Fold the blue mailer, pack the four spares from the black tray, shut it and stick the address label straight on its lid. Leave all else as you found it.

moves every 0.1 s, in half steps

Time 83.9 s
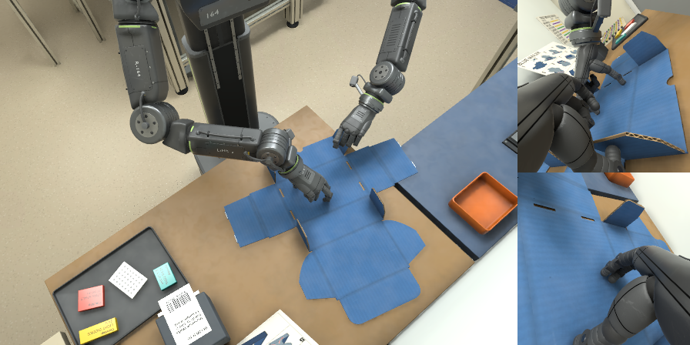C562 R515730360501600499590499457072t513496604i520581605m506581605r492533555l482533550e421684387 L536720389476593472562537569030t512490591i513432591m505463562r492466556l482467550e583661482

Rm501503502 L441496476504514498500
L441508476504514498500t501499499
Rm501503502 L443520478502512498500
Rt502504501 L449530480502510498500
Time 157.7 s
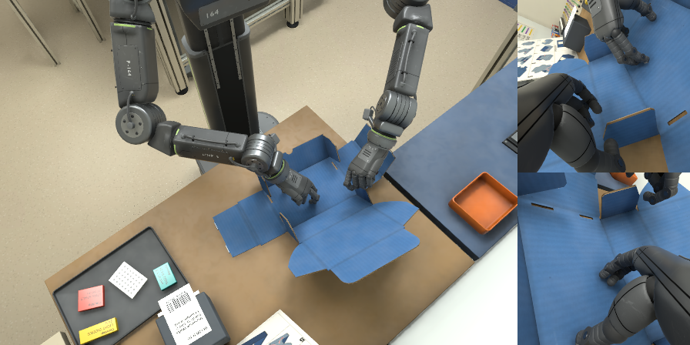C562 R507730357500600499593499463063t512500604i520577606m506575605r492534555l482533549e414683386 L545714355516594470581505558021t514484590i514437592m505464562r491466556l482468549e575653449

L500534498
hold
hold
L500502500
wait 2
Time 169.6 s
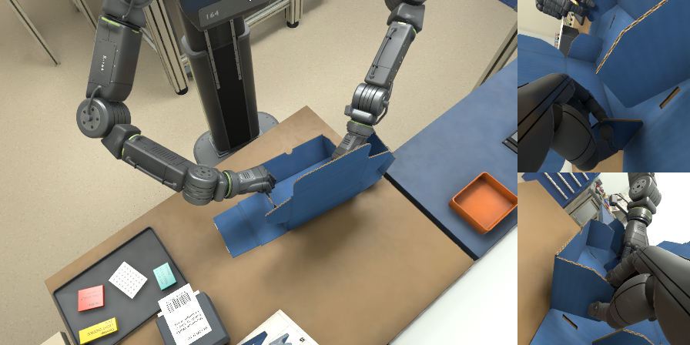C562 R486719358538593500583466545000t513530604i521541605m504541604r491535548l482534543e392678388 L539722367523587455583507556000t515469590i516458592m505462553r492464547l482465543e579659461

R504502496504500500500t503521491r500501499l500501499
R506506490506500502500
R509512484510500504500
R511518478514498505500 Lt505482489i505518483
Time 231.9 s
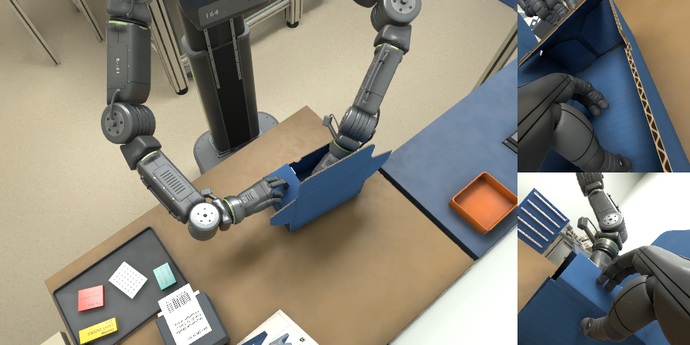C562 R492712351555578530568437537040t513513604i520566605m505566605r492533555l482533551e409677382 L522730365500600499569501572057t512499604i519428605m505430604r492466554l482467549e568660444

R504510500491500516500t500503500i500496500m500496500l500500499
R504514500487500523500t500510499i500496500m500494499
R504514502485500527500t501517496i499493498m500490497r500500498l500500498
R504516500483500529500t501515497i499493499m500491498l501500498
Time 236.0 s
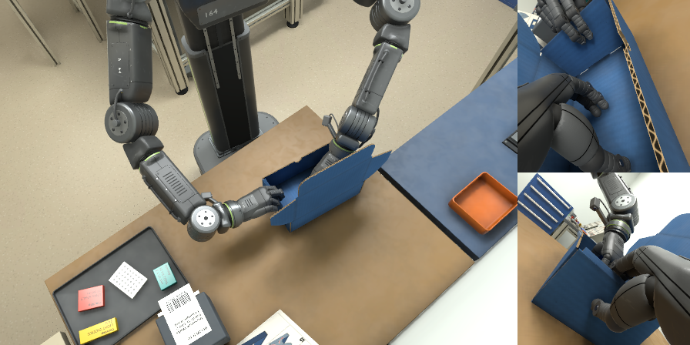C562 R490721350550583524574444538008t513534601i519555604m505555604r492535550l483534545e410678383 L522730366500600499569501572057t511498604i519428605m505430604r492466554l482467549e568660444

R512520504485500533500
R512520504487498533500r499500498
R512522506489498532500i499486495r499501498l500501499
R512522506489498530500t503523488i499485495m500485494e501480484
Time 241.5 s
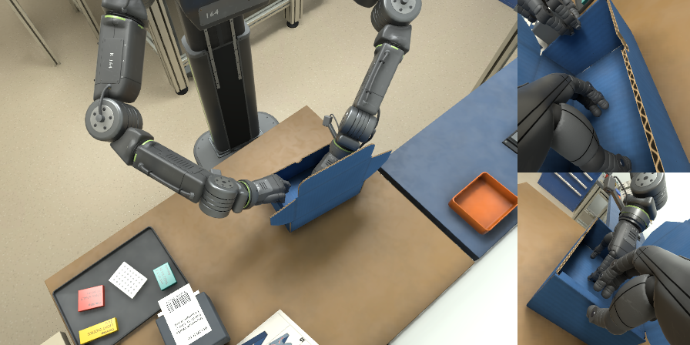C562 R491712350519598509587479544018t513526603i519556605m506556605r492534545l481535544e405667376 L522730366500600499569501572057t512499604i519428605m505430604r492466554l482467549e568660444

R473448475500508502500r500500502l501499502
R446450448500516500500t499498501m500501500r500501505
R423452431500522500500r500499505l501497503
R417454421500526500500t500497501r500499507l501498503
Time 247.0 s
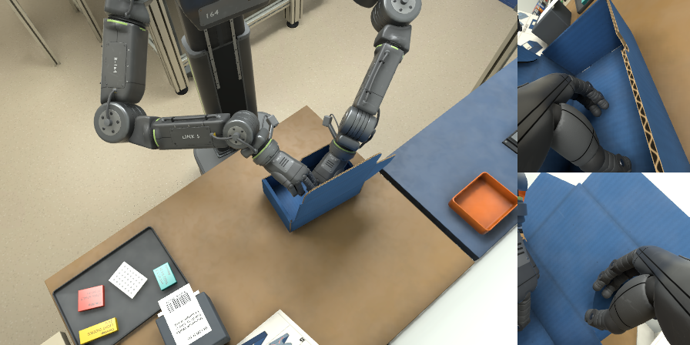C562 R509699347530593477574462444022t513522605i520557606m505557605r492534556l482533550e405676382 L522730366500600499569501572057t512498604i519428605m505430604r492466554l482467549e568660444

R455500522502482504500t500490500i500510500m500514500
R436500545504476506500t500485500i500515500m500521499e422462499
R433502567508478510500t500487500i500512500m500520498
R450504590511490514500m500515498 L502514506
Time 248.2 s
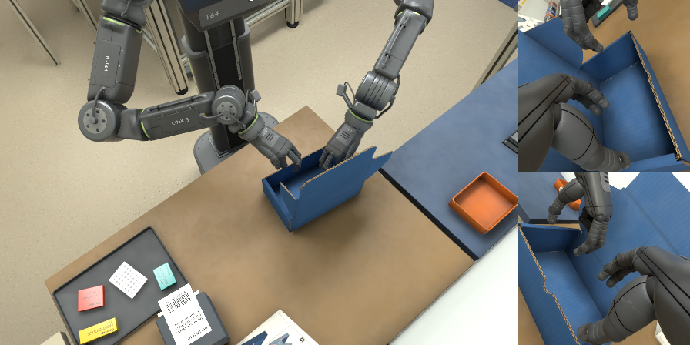C562 R498701366514599491584483449055t513505605i520573605m505573605r492534556l482533550e397673382 L531707373500600500568500573055t513495604i520427605m505427605r492466555l482467550e580647454

R523518471511488520500 L546474554
R521524471511488518500
R521538471511490518500
R519560473509492514500
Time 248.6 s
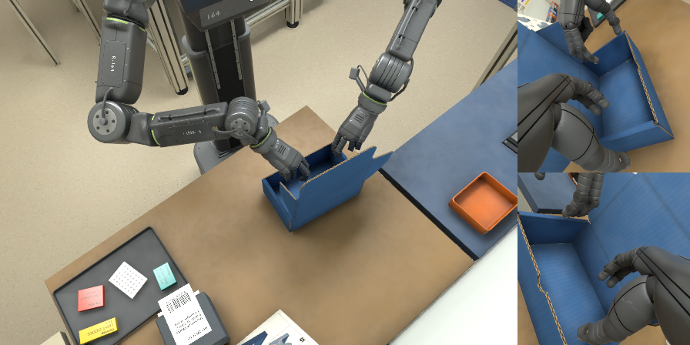C562 R502706361504600498589496454055t513505605i520573605m505573605r492534556l482533550e404671379 L537703379500600500568500573055t513495604i520427605m505427605r492466555l482467550e583645462

R519582481
R517596487e527526513
R514602493
R510594496
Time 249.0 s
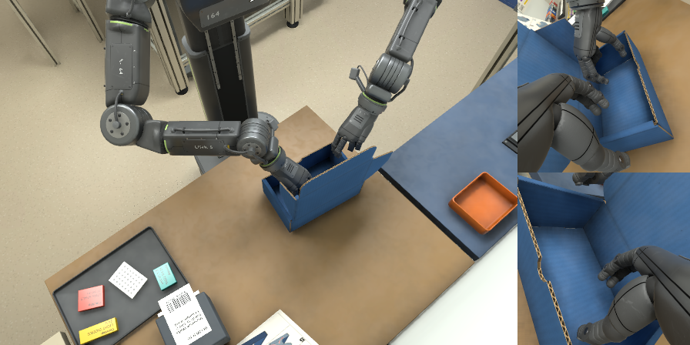C562 R505720358500600501590500456055t513505605i520573605m505573605r492534556l482533550e409675380 L537703379500600500568500573055t513495604i520427605m505427605r492466555l482467550e583645462

R506574498
R504556500
R500540502
R498528502
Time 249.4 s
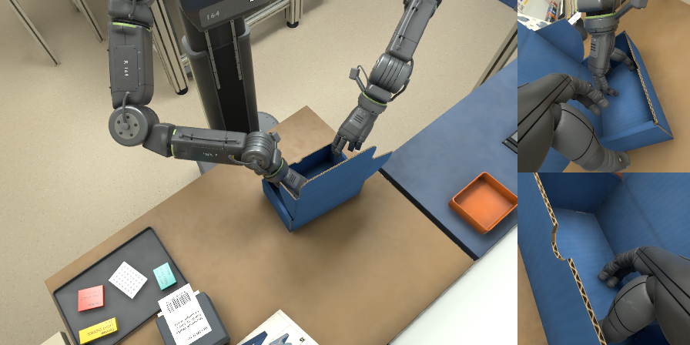C562 R506730358500600500590500456055t513505605i520573605m505572605r492534556l482533550e412678382 L537703379500600500568500573055t513495604i520427605m505427605r492466555l482467550e583645462

R496524504
Rm501501501
Rt501501500
hold
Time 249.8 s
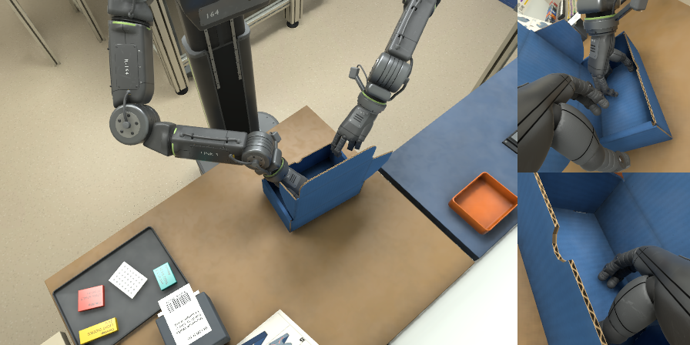C562 R506730358500600500590500456055t512504604i520573605m505572604r492534556l482533550e412678382 L537703380500600500568500573055t513495604i520427605m505427605r492466555l482467550e583645461

Rt501502500
Ri499501501
Rt501503501m501502502
L502500498
R496524502500500502500m502502502
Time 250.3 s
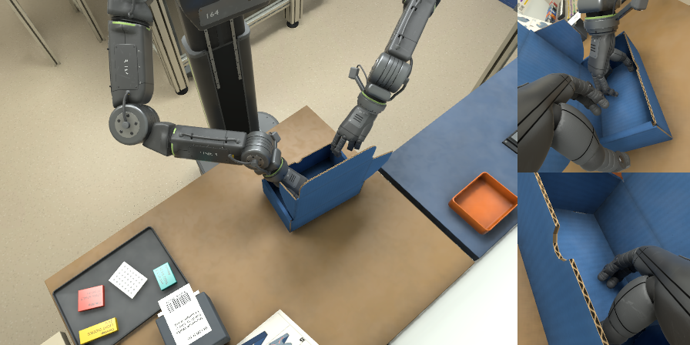C562 R506730358501600500590499456055t512505604i520573606m505572605r492534556l482533550e412678382 L537703380500600500568500573055t513495604i520427605m505427605r492466555l482467550e583645461

R496524502
Rt502503500m502503501 L502500498
hold
Rt501504500i499502499
hold
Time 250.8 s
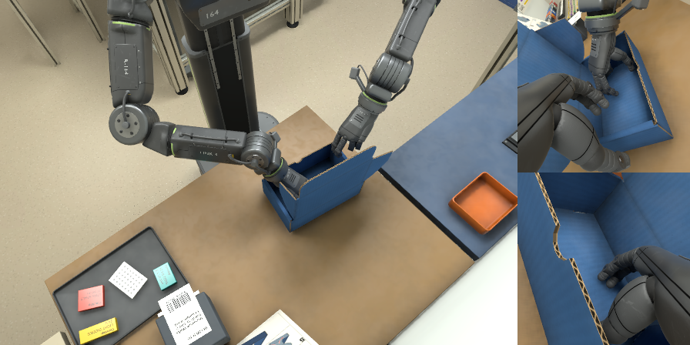C562 R506730358501600499590499456056t513505604i520573605m505573605r492534556l482533550e412678382 L537703380500600500568500573055t513495604i520427605m505427605r492466555l482467550e583645461

Rm502503501 L504500500t500496500i500503500m500503500
Rt501504501 L526494503496502504500t500491500i500509500m500508500
Rt501505501i500499500m501504502 L550488508490504508500t500487500i500513500m500512500
L571484511488506510500t500488500i500512500m500512500
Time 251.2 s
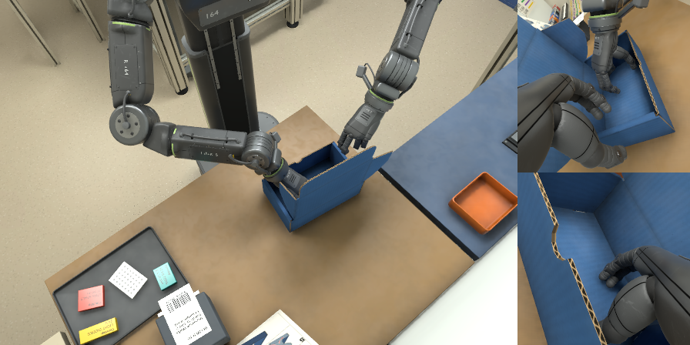C562 R506730358500600500590500456056t513505604i519574605m506572605r492534556l482533550e412678382 L542702380497600498569504572037t513486604i520437605m505436605r492466555l482467550e584645464

L581484513487506513500t500496500i500504500m500505500
L583484513487506513500t501491498i500504499m500505498r500500499e512504546
Ri501500500 L582484509487506513500t500501500i500502500m500502500r500500501e510502538
Rt501505500m501505502 L580486499489506512500t500497500i500503500m500503500
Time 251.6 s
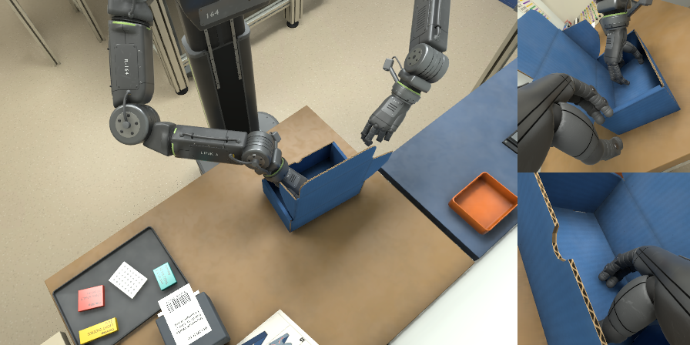C562 R506730358500600499590500456055t513505605i520573605m506572605r492534556l482533550e412678382 L555699382490599490571514569025t513480604i520442605m505442605r492466555l482467550e586646471

L575488485490504510500t500495500i500502500m500502500r499500500
Rt501506500 L569490471492502508500t502478493i499510497m500510496r500500498l500500498
L562494459494502506500t500501500i500499500m500501500r500500499l500500501
L554496448t501491497i500505499m500506498r500500499l500500499
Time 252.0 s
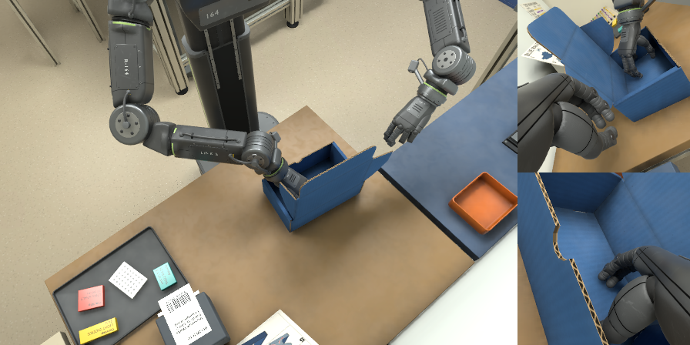C562 R506730358500600499590499456055t513505604i520573605m506573605r492534556l482533550e412678382 L566698377485598486572520567011t514470602i519446604m505447603r492466554l482467549e585648470

L545498438t499511504i501496502m500495503r500500501l500500501
L527500435
L507500436t499508502m500495502
L488500442
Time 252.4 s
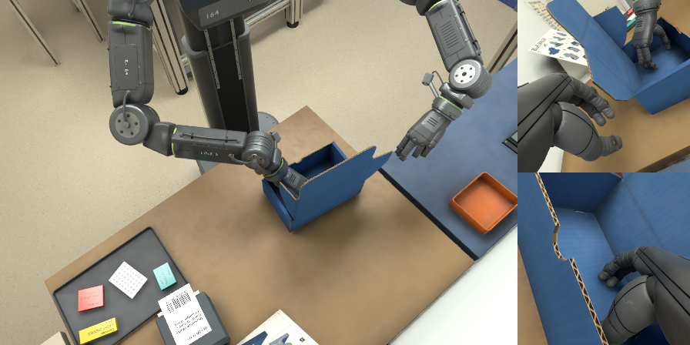C562 R506730358500600499590499456056t513505604i520573605m506573605r492534556l482533550e412678382 L570698367484598486572521566021t513477605i520444605m505443606r492466555l482467550e581650459

Rt501507501m500506502 L474500447
L460500456
L452500462e485494469
L463500474
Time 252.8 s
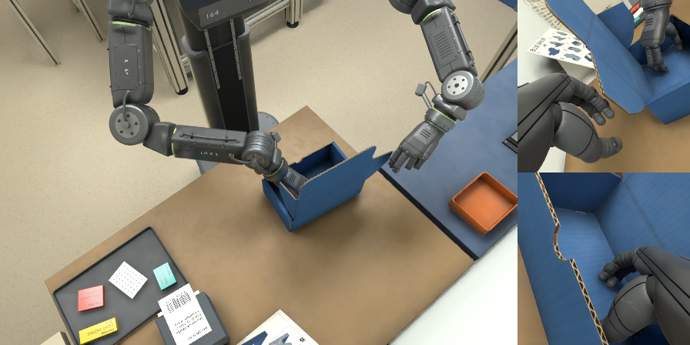C562 R506730358500600499590500456055t512505605i520573605m505573605r492534556l482533550e412678382 L564698360484598486572521567022t513478604i520444605m505443605r492466555l482467550e577650452

Rm501506502 L477500485
hold
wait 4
Rt501507500
L500504498
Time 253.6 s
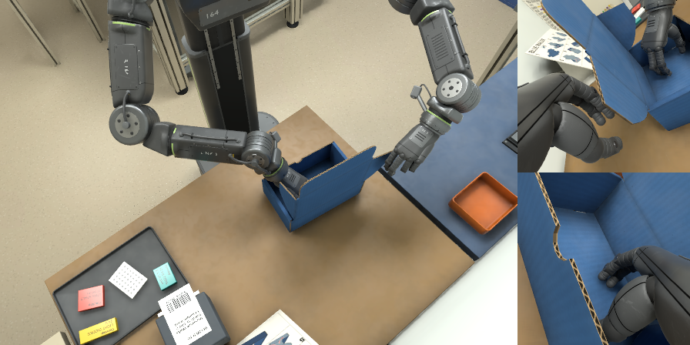C562 R506730358500600499590500456055t513505605i520573605m505573605r492534556l482533550e412678382 L562698359485598486572521567022t513478604i520444605m505443605r492466555l482467550e577649451

hold
hold
hold
L491502518500496500500
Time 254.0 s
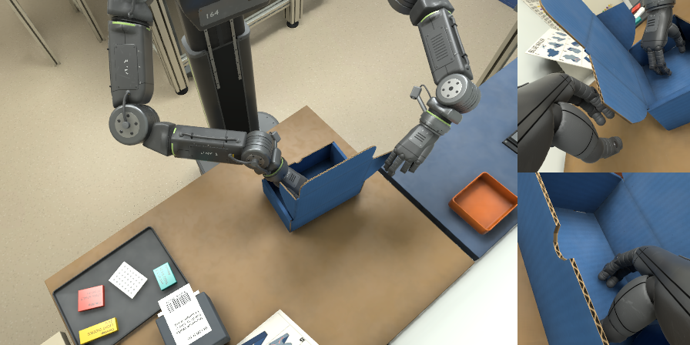C562 R506730358500600499590499456055t513505605i520573605m505573605r492534556l482533550e412678382 L562698359485598486572521567022t513478604i520444605m505443605r492466555l482467550e577650450

L481502537500492500500
L476502549498482502500
L474500549496474504500
Rm500506502 L472502545494468504500
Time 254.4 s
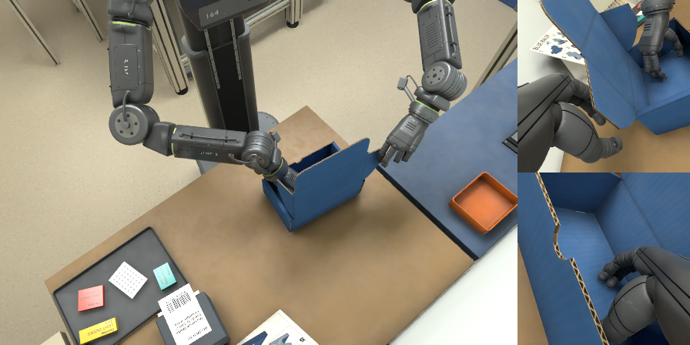C562 R506730358500600499590499456055t513505605i520573605m505573605r492534556l482533550e412678382 L559698366486598483564522574022t513478604i520444605m505443605r492466555l482467550e582649460

L468502541494464506500
Rt501507499 L462502538494462506500
L455502534494462506500i500499500
Rm501507502 L447500528492462504500
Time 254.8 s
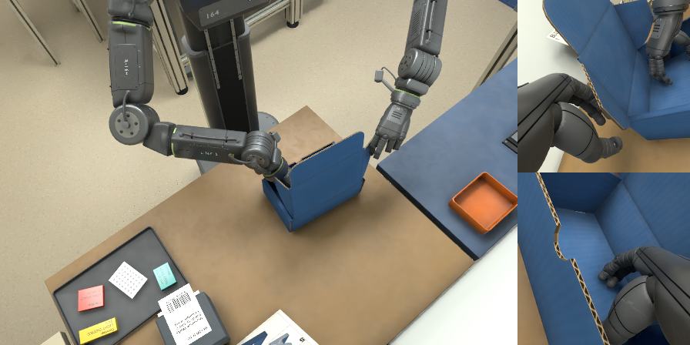C562 R506730358501600499590499456056t512505604i520573605m505573605r492534556l482533550e412678382 L553699372488597477546526585022t513478604i519444605m505443605r492466555l482467550e586646470

L437502525492464504500e507484518
L428500513492464504500e498518510
Rt501508501 L424500501490462504500e488552500
L425498485490458502500i501498500
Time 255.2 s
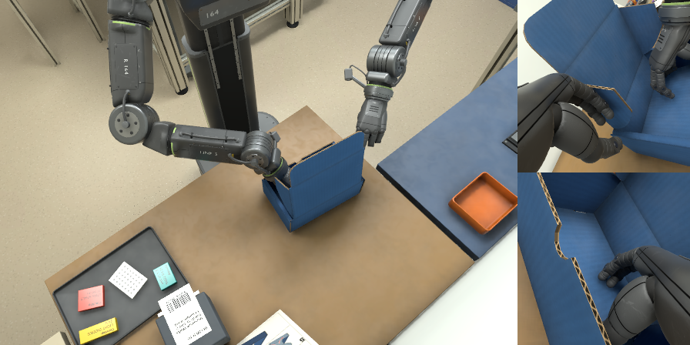C562 R506730358501600499590499456055t512505604i520573605m505573605r492534556l482533550e412678383 L542699375492595471527530592022t513478604i519444605m505443605r492466555l482467550e586647473

L433498473490458500500
L442498462490458500500i501499500
L452500456490460500500
L462502458492464500500i500501500
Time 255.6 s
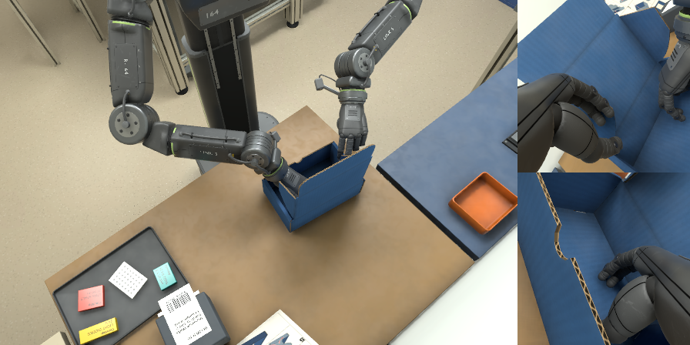C562 R506730358500600499590499456055t512506604i520573605m505574605r492534556l482533550e412678382 L533699370498594465505535594022t513478604i520443605m505444605r492466555l482467550e581659467

L474502459494468500500
L486502459496476498500
L496502456498484498500
L504502458498490498500
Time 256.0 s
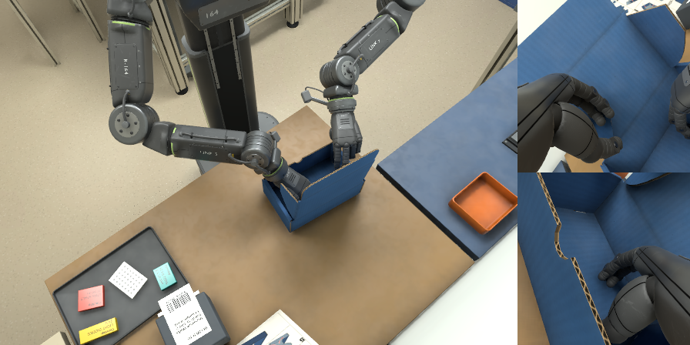C562 R506730358500600499590499456055t512506604i520573605m505574605r492534556l482533550e412678382 L530699363503593463493537593022t513478604i520443605m505444605r492466555l482467550e576665461

L509502464
L509502476m501499500
L505502486
hold
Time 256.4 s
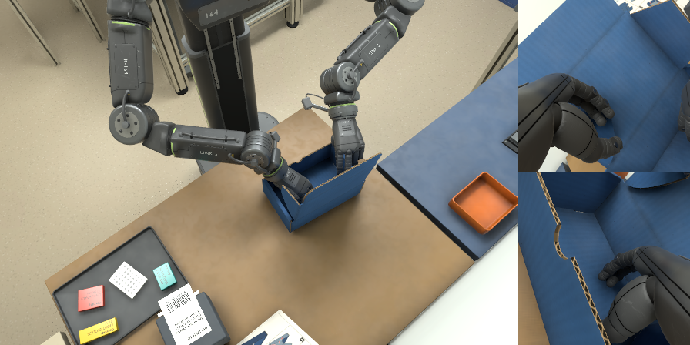C562 R506730358500600499590499456055t513506604i520573605m505574605r492534556l482533550e412678382 L531699359503593462492538592022t513478604i520443605m506445605r492466555l482467550e574665458

Rt502506500 Lm500498500
Rm501505502
Rt502506501 Lm500497500
Lm500497501
hold
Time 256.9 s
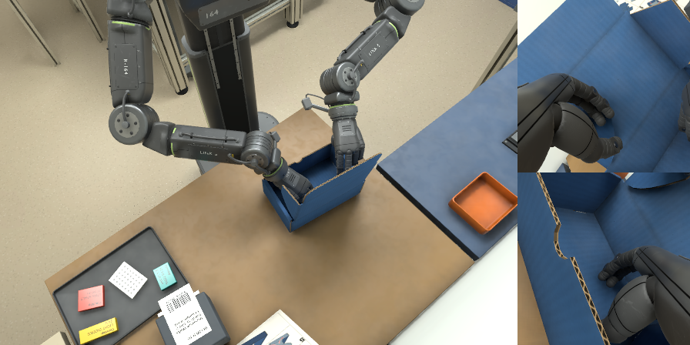C562 R506730358501600499590499456055t513506605i520573605m506574605r492534556l482533550e412678382 L531699359504593462492538592022t513478604i520443605m506444604r492466555l482467550e574665457

hold
Rt501506500
R500502498500500500500m500505502 Lm499498501
hold
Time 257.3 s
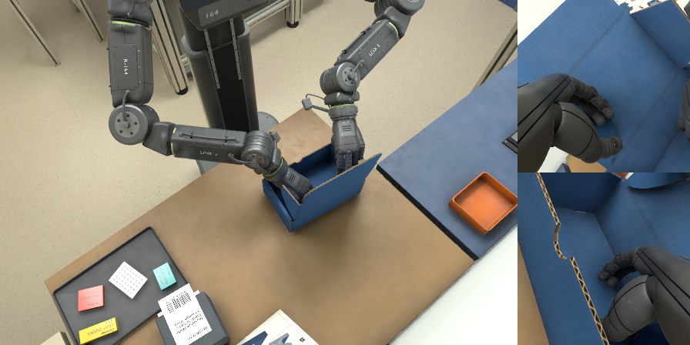C562 R506729358500600499590499456053t513508605i520573605m506574606r492534556l482533550e412678382 L531699359504593462492538592023t513478604i520443605m505443605r492466555l482467550e574665457

R502502498t501505500
Rt500499500
Rt499496500
Rt499495499m500504500 Lm500499500
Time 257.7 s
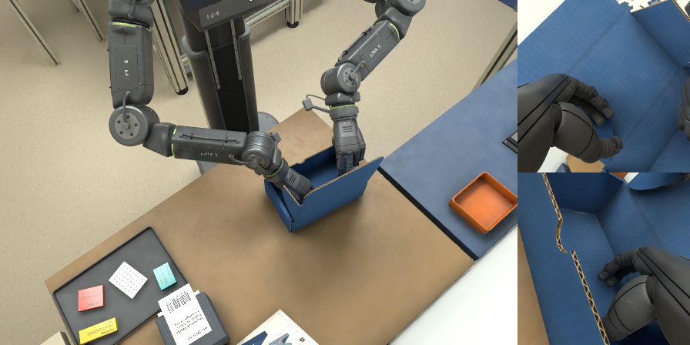C562 R506729357501600499590499456053t513509605i520573605m505575607r492534556l482533550e412678382 L531699359504593463492538592023t513478604i520443605m505442606r492466555l482467550e574665458

R498498502500500500500m500503500
hold
R500498502t500499500m500500499 Lm501500500
Rm500498499
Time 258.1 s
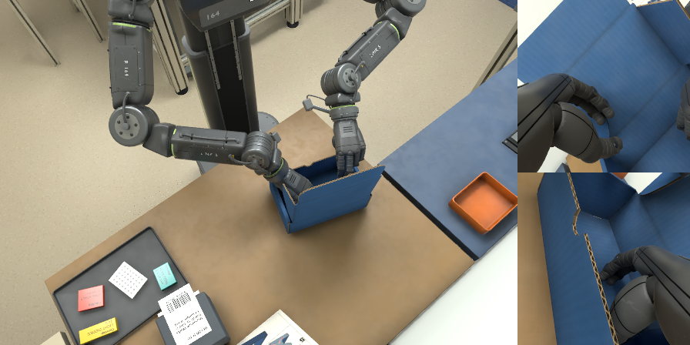C562 R506729357501600499590499456057t513506604i520573605m505577606r492534556l482533550e411678382 L531699359503593463492538592023t513478604i520443605m505442606r492466555l482467550e574665458

Rt500498500i500502500
Rt500492500i500507500m500504499 L501500530502510500500
Ri500508500 L503498566506524500500m500501500
Rm500504500 L486500595510526500500
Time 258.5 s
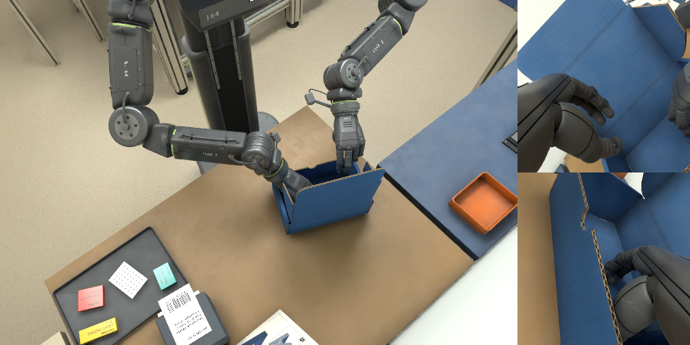C562 R506729357501600499590499456068t513499604i520580605m505580605r492534556l482533550e412678382 L532699364501593464498536593023t513478604i520443605m506443606r492466555l482467550e576664461

L458500604516516501500
L446500604520504501500e513492525
L456498600522498501500
L502494594520498499500
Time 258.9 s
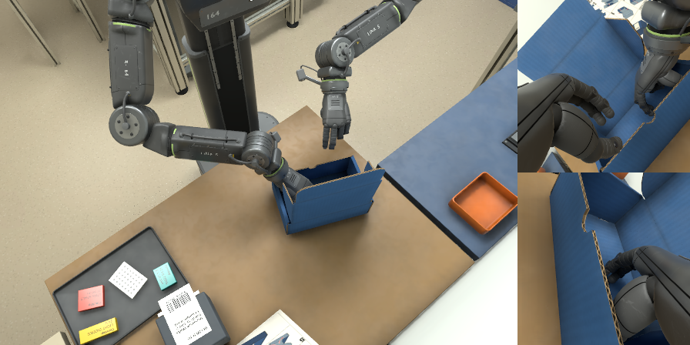C562 R506729357501600499590499456071t513498604i520581605m505581605r492534556l482533550e412678382 L525699381500596473502527596022t513478604i520443605m506443606r492466555l482467550e580662468

L556492588516504499500
R498496504502500502500 L597488580510508500500
R496490506 L623486569508508500500
R494466506 L633486559506508500500
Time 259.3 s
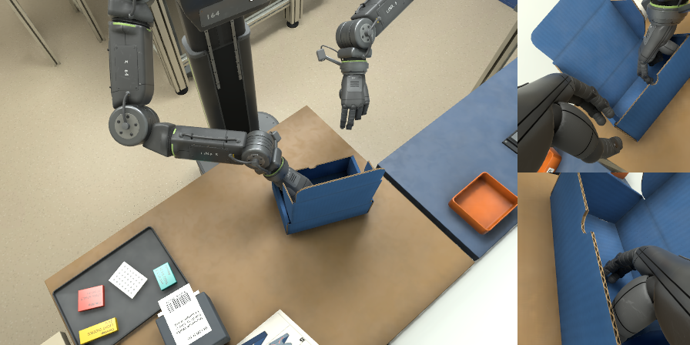C562 R506728358500600500590500456071t513498604i520581605m505581605r492534556l482533550e412678382 L540697394499598479505521598022t513478604i520443605m506443606r492466555l482467550e586654484

R494436502 L636486548504506500500
R494408502 L636484540504506500500
R492390502500500498500 L638484538
R470392511498500494500 L638484538504504500500
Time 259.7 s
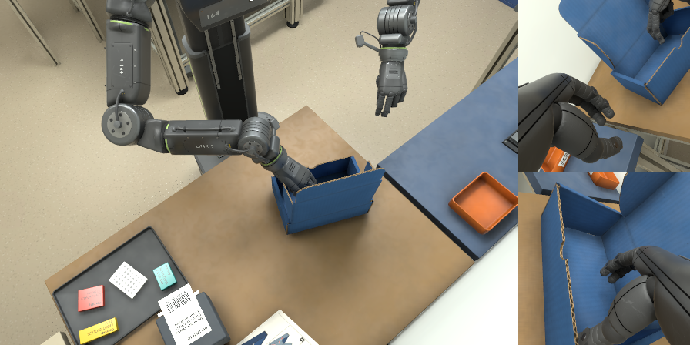C562 R505714358501600500590499456071t513498604i520581605m505581605r492534556l482533550e410674379 L562695401498598482509518598022t513478604i520443605m506443606r492466555l482467550e588643500

R439406525493500486500 L638486538502504500500
R407430532489506480500 L607486530
R387452535489512476500 L561490518
R395474520491522482500
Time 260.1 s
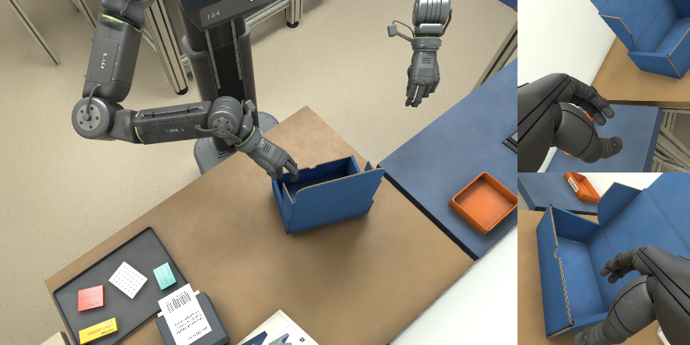C562 R492702362511599493587487452071t513498604i520581605m505581605r492534556l482533550e394670381 L579694405498598482510518598022t513478604i520443605m506443606r492466555l482467550e587638508

R416490505496534490500 L504496502
R442502490500542498500
R457508482502546502500e484504511
R471506483502536502500e496504504
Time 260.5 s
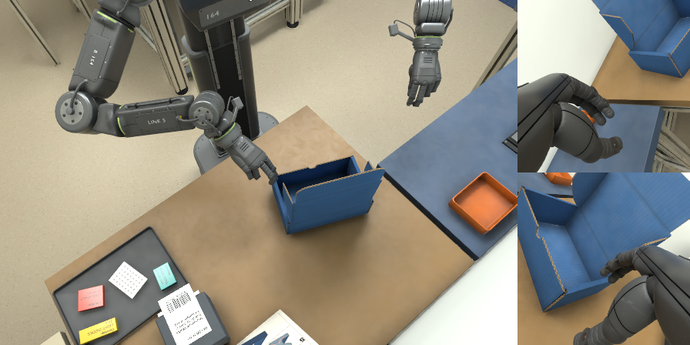C562 R482703361511599490574485434071t513498604i520581605m505581605r492534556l482533550e384670386 L579694405498598482510518598022t513478604i520443605m506443606r492466555l482467550e587638508

R482504491
hold
hold
hold
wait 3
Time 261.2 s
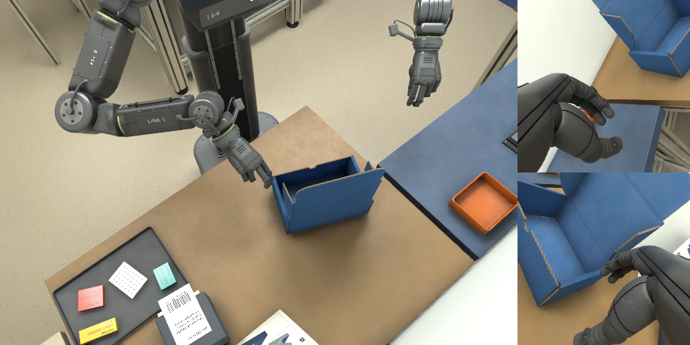C562 R481703360510599490570486430071t513498604i520581605m505581605r492534556l482533550e384670386 L579694405498598483510518598022t513478604i520443605m506443606r492466555l482467550e587638508

R498498504 L496498502
R496496504 L496498504
L496498504
hold
R498500502
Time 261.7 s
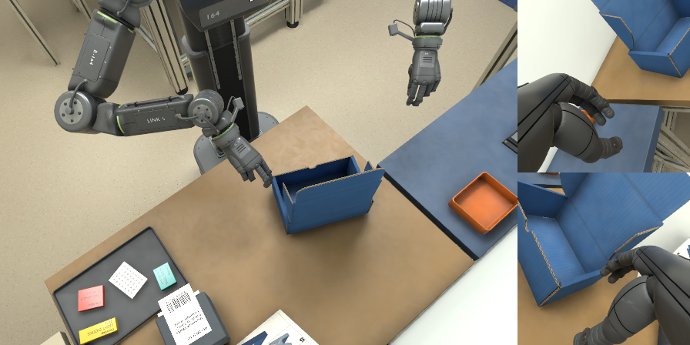C562 R480703360510599490570486430071t513498604i520581605m505581605r492534556l482533550e384670386 L579693405498598482510518598022t513478604i520443605m506443606r492466555l482467550e587638508

hold
hold
B500496500
R498498502 B500485500
B501469500
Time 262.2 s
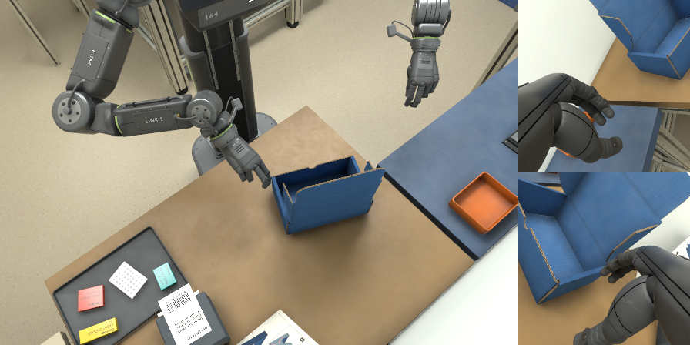C562 R478702359510599490570486430071t513498604i520581605m505581605r492534556l482533550e382670385 L577694404498598482510518598022t513478604i520443605m506443606r492466555l482467550e585638507

B501458500
B501455500
B500463500
R504498506500500502500 B500478500
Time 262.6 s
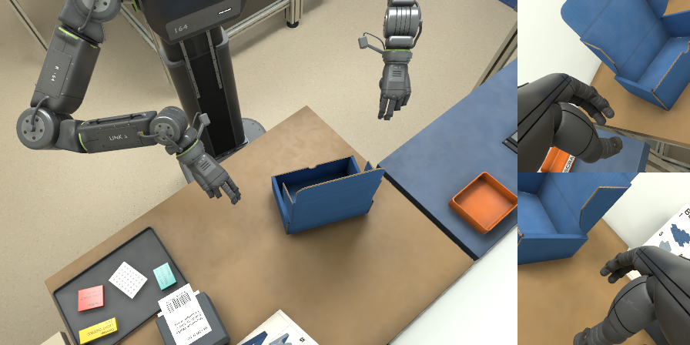C562 R460703350511599490570485430071t513498604i520581605m505581605r492534556l482533550e366670377 L559693395499599483510517598022t513478604i520443605m506443606r492466555l482467550e570638499

hold
L516504511500500502500
hold
hold
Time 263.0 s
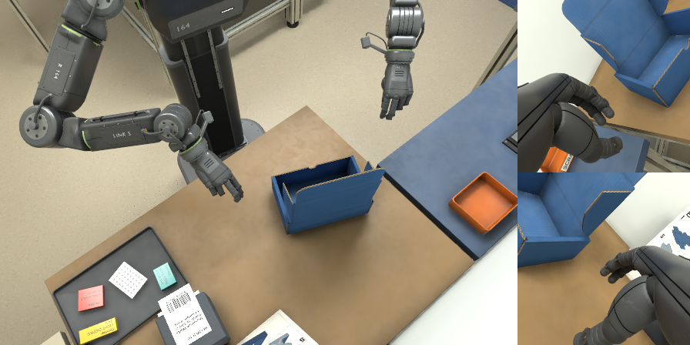C562 R463702351509599490570486430071t513498604i520581605m505581605r492534556l482533550e366670376 L562694396498598483510517598022t513478604i520443605m506443606r492466555l482467550e569638499

hold
L490496498
hold
hold
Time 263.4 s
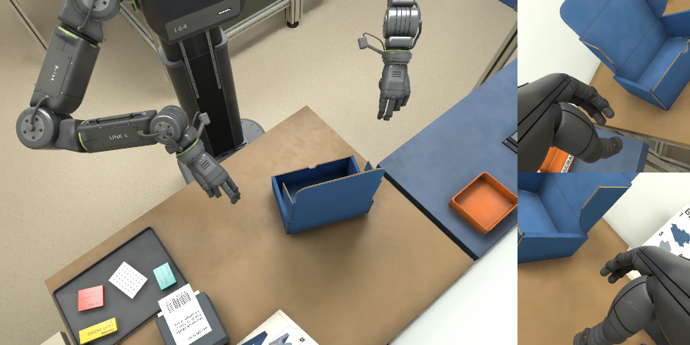C562 R461703351510599490570486430071t513498604i520581605m505581605r492534556l482533550e365670376 L560693396498599483510517598022t513478604i520443605m506443606r492466555l482467550e569638498

hold
hold
hold
R492500498500502500500
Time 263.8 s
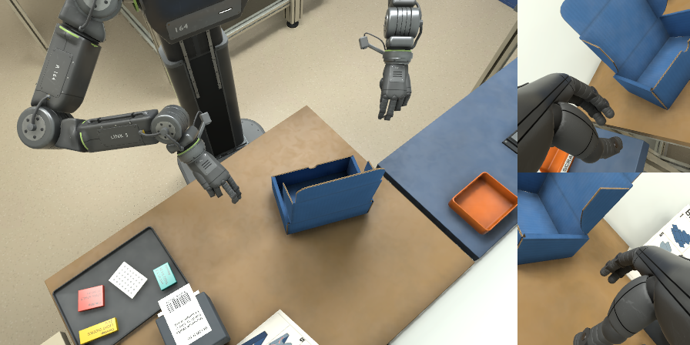C562 R462703351510599490570486430071t513498604i520581605m505581605r492534556l482533550e365670376 L560693396498599483510517598022t513478604i520443605m506443606r492466555l482467550e569638498

R473502483500516500500
R453504466502530500500
R434506453502542500500
R428506447502546500500
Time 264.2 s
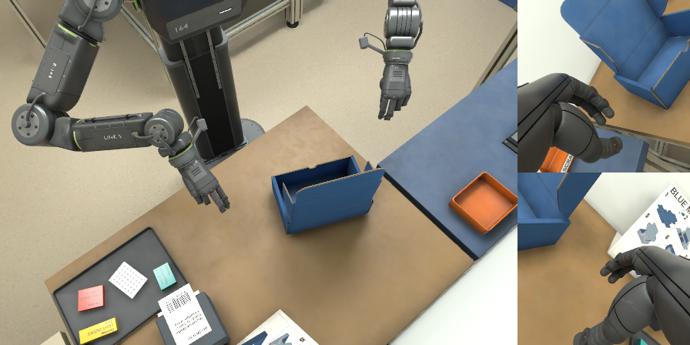C562 R454703345508599490558487419071t513498604i520581605m505581605r492534556l482533550e362669378 L560693396498599483510517598022t513478604i520443605m506443606r492466555l482467550e569638498

R424508445502548500500
R424506445502550500500
R424508445502550502500
R426506445502550502500
